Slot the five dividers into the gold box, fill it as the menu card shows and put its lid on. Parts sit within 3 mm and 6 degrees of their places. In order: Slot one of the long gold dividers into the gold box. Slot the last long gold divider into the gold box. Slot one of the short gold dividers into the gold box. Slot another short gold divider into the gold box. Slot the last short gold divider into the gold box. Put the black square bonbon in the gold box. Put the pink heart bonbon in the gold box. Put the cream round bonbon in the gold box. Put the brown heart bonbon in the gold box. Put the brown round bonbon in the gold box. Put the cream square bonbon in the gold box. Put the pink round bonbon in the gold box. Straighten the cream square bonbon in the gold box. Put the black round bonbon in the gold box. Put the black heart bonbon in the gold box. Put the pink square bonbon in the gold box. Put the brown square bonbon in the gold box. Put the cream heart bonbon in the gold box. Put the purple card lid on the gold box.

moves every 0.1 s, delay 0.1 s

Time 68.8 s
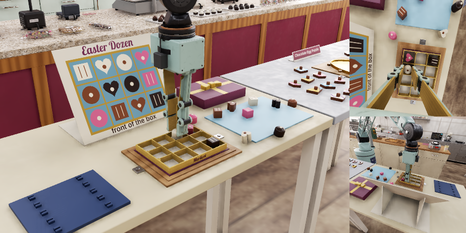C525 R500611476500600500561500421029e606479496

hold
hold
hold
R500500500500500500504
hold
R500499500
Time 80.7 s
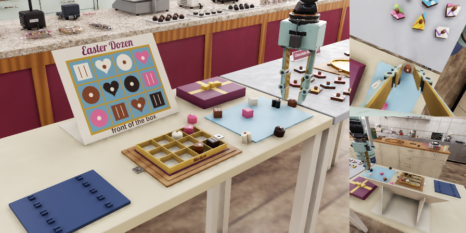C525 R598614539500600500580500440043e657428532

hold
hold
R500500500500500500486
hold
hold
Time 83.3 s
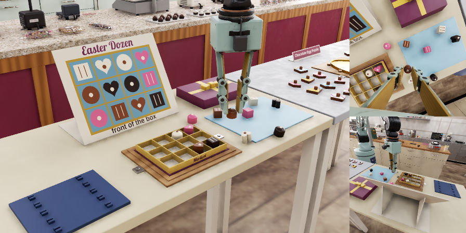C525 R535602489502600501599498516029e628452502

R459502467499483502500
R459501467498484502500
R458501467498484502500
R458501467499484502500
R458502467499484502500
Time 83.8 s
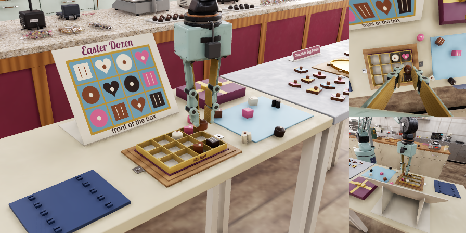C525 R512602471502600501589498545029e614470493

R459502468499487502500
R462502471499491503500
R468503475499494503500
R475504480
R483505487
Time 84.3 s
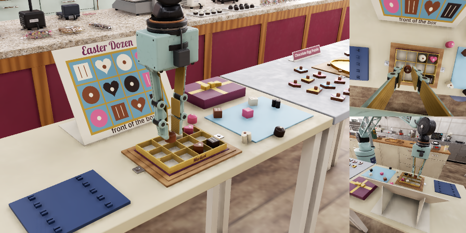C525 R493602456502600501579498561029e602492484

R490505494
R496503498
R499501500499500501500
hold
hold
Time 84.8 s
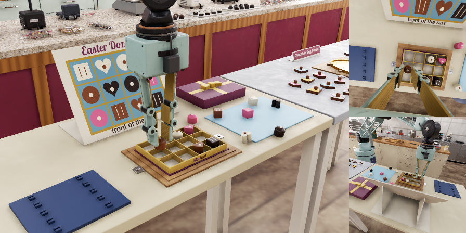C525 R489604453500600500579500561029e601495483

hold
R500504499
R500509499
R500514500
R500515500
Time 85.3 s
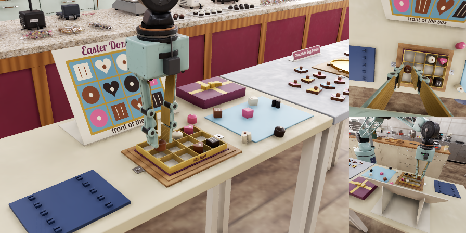C525 R489607453500600500579500561029e600496483

R500513500
R500509499
R500504500
hold
hold
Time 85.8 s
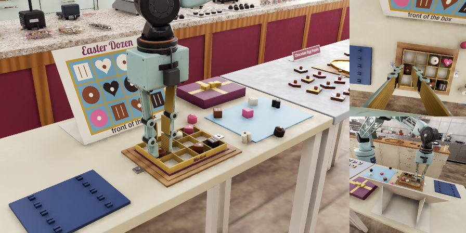C525 R489612453500600500579500561029e599497483

hold
R500500500500500500504
hold
R500498500
R500491500
R503484503500499500505
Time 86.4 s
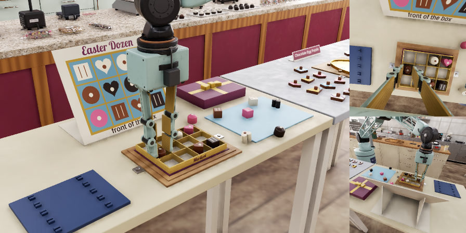C525 R489611453500600500579500561033e600496483

R514484516500497500500
R526489531500495500500
R534493540500491500500
R536496541500486499500
R536499542500483499500
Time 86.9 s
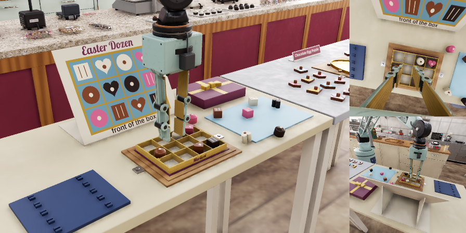C525 R501605466499600500572501570038e610475492

R536499542500483499500
R537499542501483498500
R536499542501483498500
R536500542501483498500
R536499543501483498500
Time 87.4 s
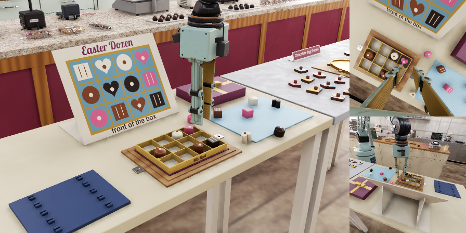C525 R521605489498600499545502589038e623457506

R535500542502483498500
R535500542502483498500
R536500542501483498500
R536499543501482498500
R536499542501482498500
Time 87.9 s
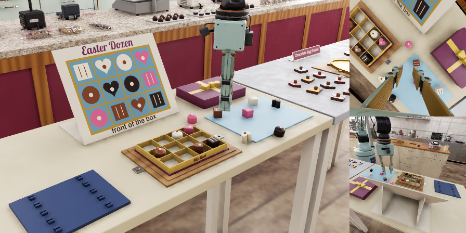C525 R541605512499600499514502599038e634444518

R535500541502483498500
R534500541502485499500
R533500539501488499500
R528501533501492498500
R521503525
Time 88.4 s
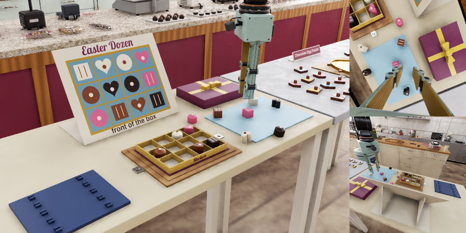C525 R560605534498600499486501599038e645436530

R513505516502499498500
R506506508
R502505502
R500502501
hold
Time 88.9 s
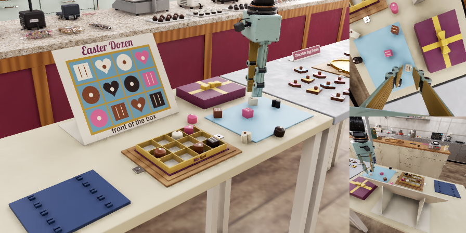C525 R565607540500600500484500599038e645436532

hold
R500506500
R500512501
R499514501
R500511500
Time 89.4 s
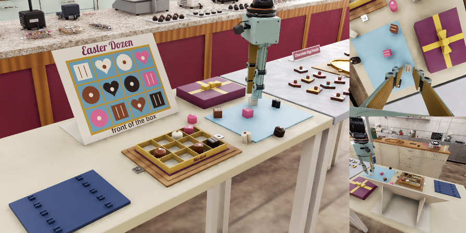C525 R565611540500600500484500599038e642438532

R500506500
hold
hold
hold
R500500500500499500487
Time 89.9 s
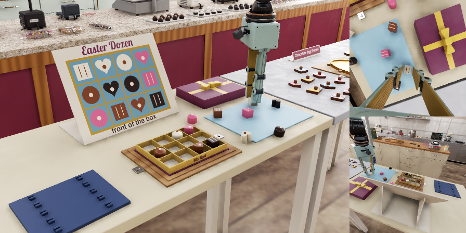C525 R565613540500600500484500599038e641439532

hold
hold
hold
hold
hold
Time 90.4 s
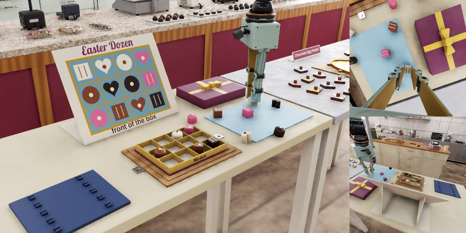C525 R565613540500600500483500599025e641439532

R500499500
R500494500
R499488499
R492480493500498500500
R484477485500495500500
R474482475500487500500
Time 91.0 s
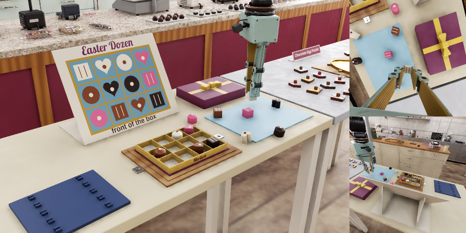C525 R561605537500600500480500598025e644437530

R466490467500478500500
R462497464500472500500
R462500463499470500500
R462501463499469501500
R462502464499468501500
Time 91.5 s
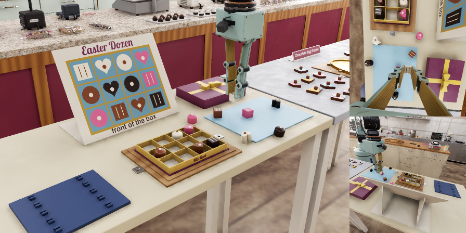C525 R542602518501600500435500576025e634445520

R462501464499468501500
R462501464499469501500
R462501463499469502500
R462501463499468502500
R462501464499469502500
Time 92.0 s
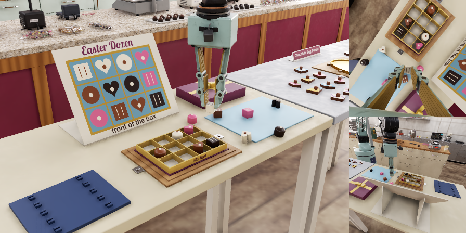C525 R521602499502600501404501526025e621458509

R462501464498469502500
R462501464498469502500
R461502464499468502500
R462502464499468502500
R462502464499470502500
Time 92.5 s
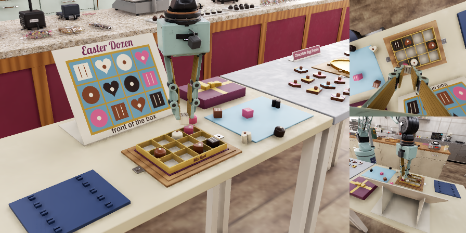C525 R501602479502600501406502467025e608476498

R463502465499474502500
R466502468499480502500
R471503473499487502500
R477503479499494502500
R485505487
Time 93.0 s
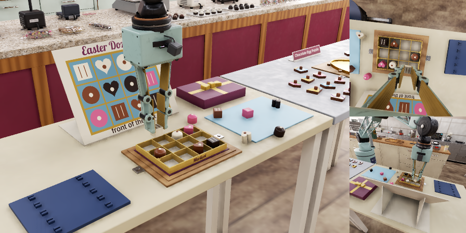C525 R484602464501600501421502439025e597499489

R492505493
R496503497499500501500
hold
hold
hold
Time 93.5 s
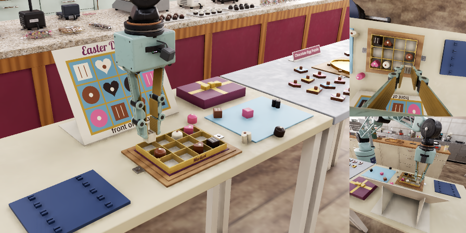C525 R482604462501600500421501439025e596502488

hold
R500505500
R500510500
R500515500
R500515500
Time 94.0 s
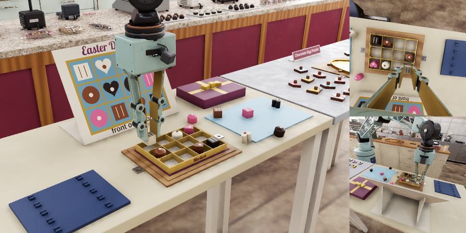C525 R482608462500600500421500439025e595503488

R500512500
R499508500
R499504500
hold
hold
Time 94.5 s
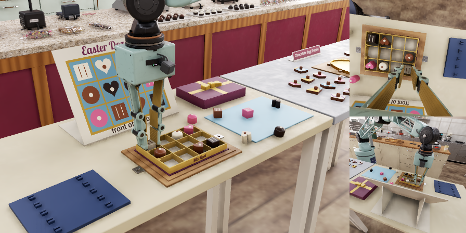C525 R482611462500600500421500439025e595505488

R501500500500500500503
hold
R500497500
R500490500
R505485507500500500517
R513484521
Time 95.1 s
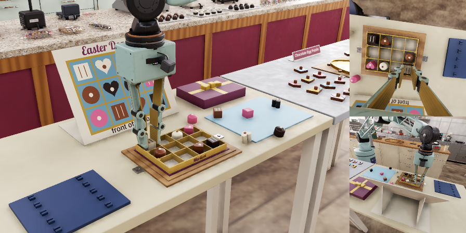C525 R482609462500600500421500439026e596501488

R520489533
R524494539
R525498542
R526499543
R526499542
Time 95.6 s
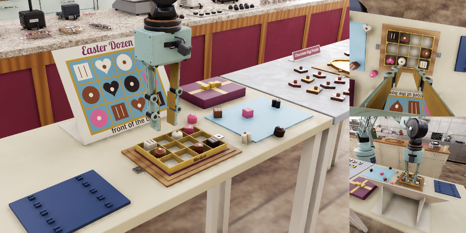C525 R494605481499600500421499439042e606479501

R527499542
R526499541
R524500538
R520501533
R516503526
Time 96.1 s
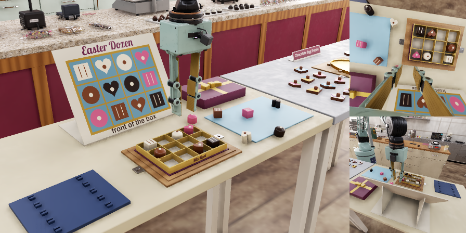C525 R508605503499600499421499439042e614466513

R510506518
R505507509
R502505503
hold
R500501500
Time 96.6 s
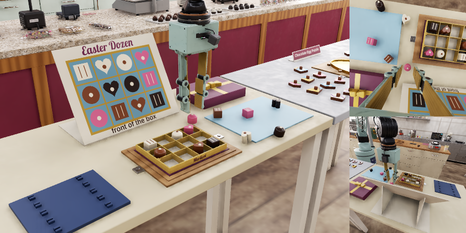C525 R512608509500600500421500439042e615465515

hold
hold
R500503500
R500507500
R500513500
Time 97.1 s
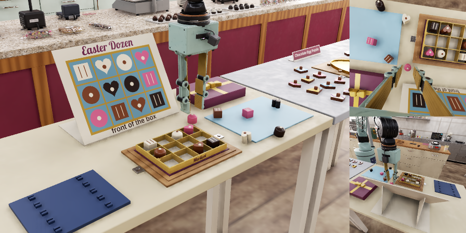C525 R512609510500600500421500439042e614466515

R500514500
R500512500
R500507500
hold
hold
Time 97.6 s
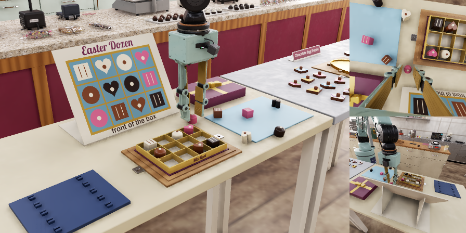C525 R512615510501600500421500439042e612468515

hold
R500500500500500500486
hold
hold
hold
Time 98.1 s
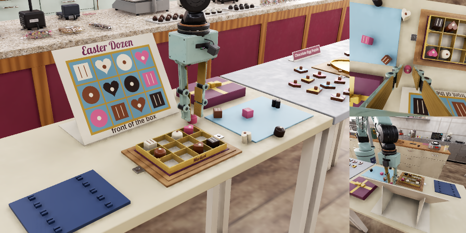C525 R512615510500600500421500439029e612468515

R500497500
R500492500
R499483495
R497475487
R494476473
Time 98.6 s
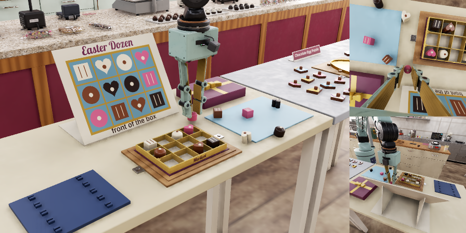C525 R512609508500600500421500439029e614465514

R491484460
R488493451
R488498449
R488500449
R488500449
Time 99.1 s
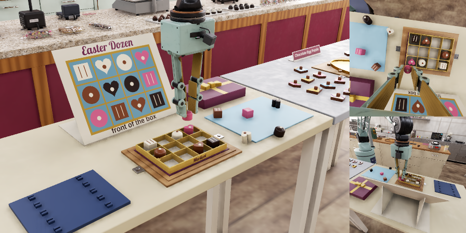C525 R506603485501600501421501439029e612471500

R488501449
R488501449
R488501451
R489501453
R490502459
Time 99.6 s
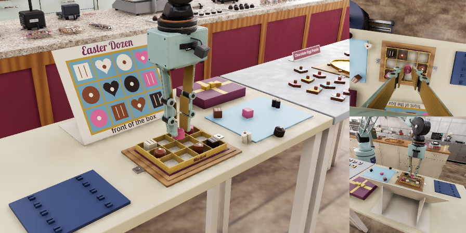C525 R500603458501600501421502439029e607483484

R492502467
R494503477
R497504486
R497503493
R499501498
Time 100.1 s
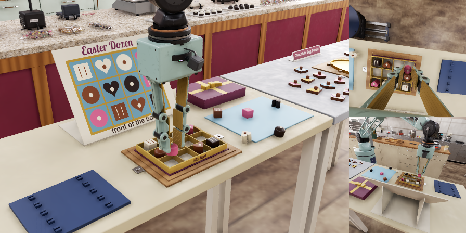C525 R496604444501600501421501439029e604490478

R500500500499500501500
hold
hold
R500504500
R500509500
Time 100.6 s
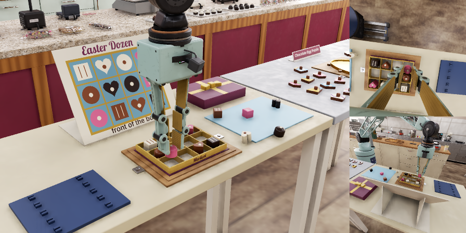C525 R496604444500600500421500439029e605489478

R499514500
R499514501
R500512501
R501508500
R500504500
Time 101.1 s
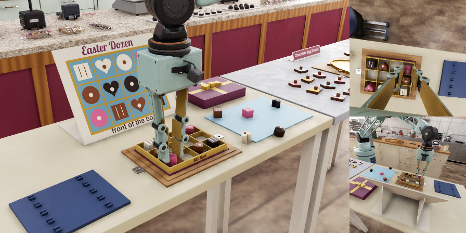C525 R496611444500600500421500439029e604492478

hold
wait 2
R500500500500500500504
hold
hold
R500496500
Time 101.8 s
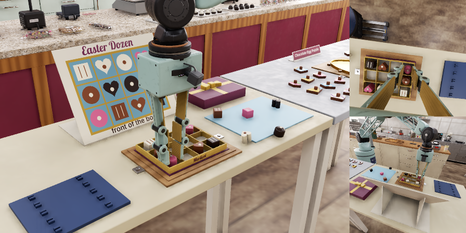C525 R496612444500600500421500439033e604492478

R500491500
R500487500
R499487502500500500505
R492489511
R484491522
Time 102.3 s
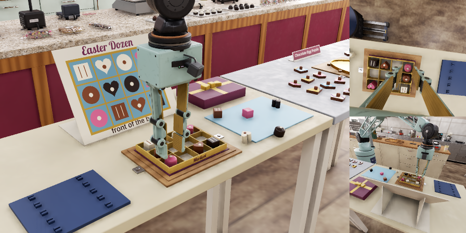C525 R495606446500600500421500439038e604490479

R478496530
R477500531
R480502528
R484502522
R490502514
